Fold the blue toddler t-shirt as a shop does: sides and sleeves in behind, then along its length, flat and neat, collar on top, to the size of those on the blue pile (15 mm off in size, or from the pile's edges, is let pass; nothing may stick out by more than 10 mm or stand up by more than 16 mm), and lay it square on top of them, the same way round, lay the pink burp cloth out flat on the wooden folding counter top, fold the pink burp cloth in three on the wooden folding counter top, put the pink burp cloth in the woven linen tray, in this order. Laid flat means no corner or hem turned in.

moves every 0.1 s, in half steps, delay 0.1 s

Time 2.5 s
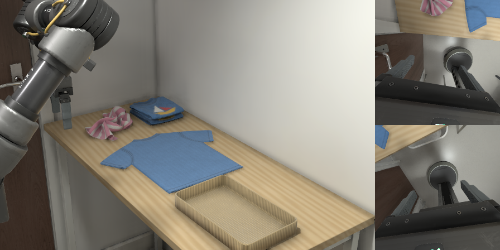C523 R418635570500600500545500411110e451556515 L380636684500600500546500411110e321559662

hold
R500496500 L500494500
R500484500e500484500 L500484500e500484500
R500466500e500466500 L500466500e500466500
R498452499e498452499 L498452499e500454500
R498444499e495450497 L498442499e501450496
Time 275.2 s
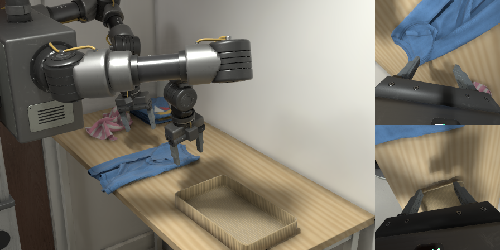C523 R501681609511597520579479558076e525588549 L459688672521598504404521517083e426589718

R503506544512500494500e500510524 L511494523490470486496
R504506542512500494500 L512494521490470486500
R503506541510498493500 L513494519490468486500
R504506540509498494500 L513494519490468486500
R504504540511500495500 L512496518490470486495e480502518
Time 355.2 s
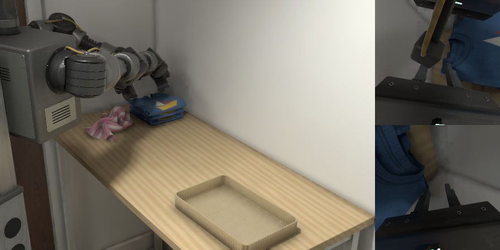C523 R468691793502566575457433560037e450633679 L440690774515555582541572444039e382615728

R496462499502500501500e550452496 L500462500
R498456499e547458492 L500460500503500502500
R500458497502500501500 L500464500
R505460486493502503500 L501472498497498500500
R514464470486506502503 L501476498493496500500
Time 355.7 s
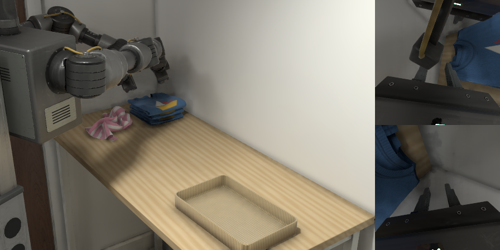C523 R468681793501565576458431559037e461623679 L440681774515554583539574445039e382609728

R524464449482508502500 L501478496491496499500
R535466427480508501500 L503480495491498499500
R546466408480508501500 L505480493491498499500e497478500
R548466397480508501500 L507480493490498497500e498474499
R549468393480508501500 L507482490490498497500e502476497
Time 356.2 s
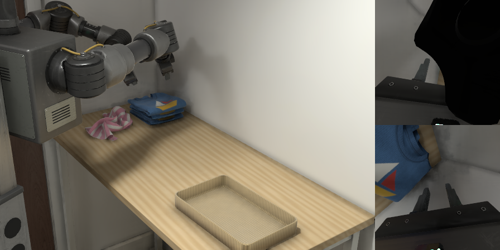C523 R476672776506576565463441572040e478608672 L441676773513560579542569441039e381604729

R547472391479510502500e569446444 L506482492490496497500e503480495
R544476396479510502500e556450449 L507484490490496497500e506478492
R539480403479510502500 L510482490490498497500e506474492
R529486410485516507500 L511484488491498499500e505474489
R521486415494524513500 L511484488490498500500e508478489
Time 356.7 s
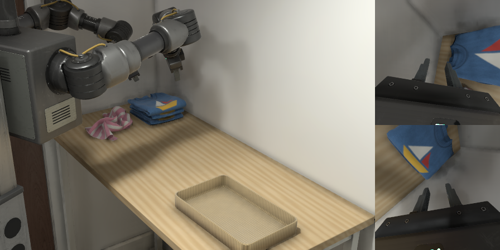C523 R487665750510585551470453583040e495595658 L443671771513567574545562436039e381598727

R509488411497530518500 L511484488488496499500
R501488405499530519500 L512484486490496497500
R488490403499530519500 L512486486490498497500
R478492403499530519500 L511486488491498499500e508482489
R469494409500530517500 L513486489491498499500e508478486
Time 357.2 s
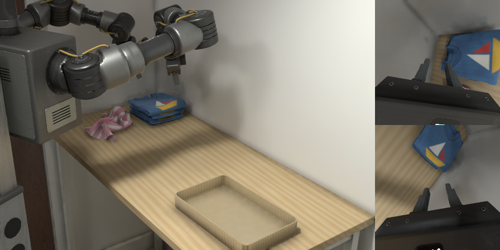C523 R487662727510587548498452587040e508593643 L446668767512573567547556432039e383594725

R463496417500530517500 L514486488490498497500e510478485
R456498430499530519500 L512488486490496497500
R451498445499530519500e496476495 L511488488490496497500
R442504457500530517500e486468510 L511492488491498499500
R435506467500530514500e473456525 L510490490491498499500
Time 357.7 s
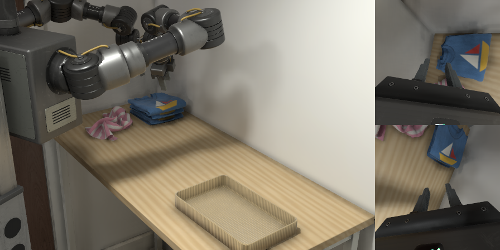C523 R477660709510588547528452583040e513590635 L450664764511578561550549428039e385590722

R429510469501530513500e466462537 L510490490490498497500
R424510468502532514500e456458545 L510490490490498497500
R423512467502532514500e447458551 L510490490490498497500
R424512468502530514500e440460553 L510492490491496499500
R429514469502530514500e430456554 L509492491491496499500
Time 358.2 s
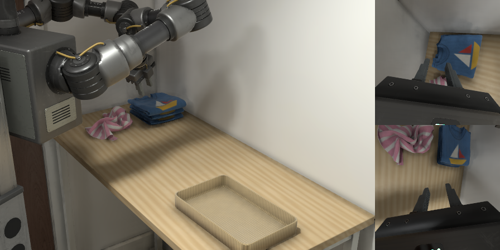C523 R459663701512588546555455571040e503579644 L452662762512583554552541425039e386589721

R434514473502532514500e426458553 L507494490491498499500
R444512475502532514500e433470546 L506492492490498497500
R455508480501528513500 L505494493491498496500
R475504490501518508500 L502496497494498498500
hold
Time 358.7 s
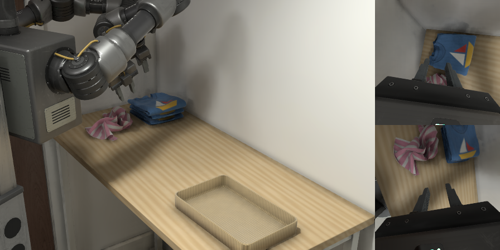C523 R444665694514588545576461553040e486571656 L454661760512587548555534424039e387589720

hold
hold
hold
hold
hold
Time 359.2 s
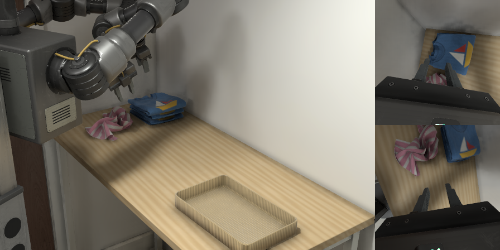C523 R444666694514588545577462552040e485571657 L454661760512587547555534424039e387589719

R497498500
hold
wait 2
R504502515501500506508 L495498497
R511504533500498510516 L489496495
R519506545501498513500 L484494491502500501500e485480507
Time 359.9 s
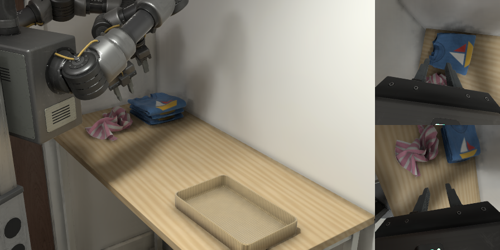C523 R444665695512588545577463552040e486572657 L453661759512587547555534424039e387588720

R523508553501498513513 L480494491e483474507
R525508562504498512500 L473494486500500503500e482470504
R526508570504498512506 L469492485e482466504
R527510573502498514500 L466494486e482462502
R527510576502498514506 L468492487499498502500e483464500
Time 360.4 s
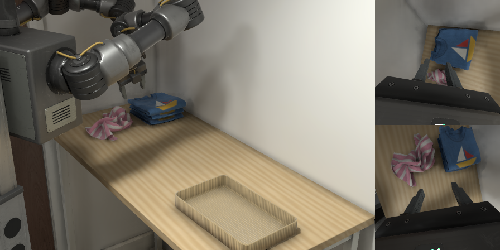C523 R450668710502589546580471553068e497582651 L448659756511587548554535424039e383582721

R526512577504496512500 L467492484499498504500e482474502
R526512577504496512505 L467492484e481480506
R523514575501498513500 L467492484e480480508
R520514573501498513506 L469492485500500503500e483478503
R515516572502498514500 L472492488e487480501
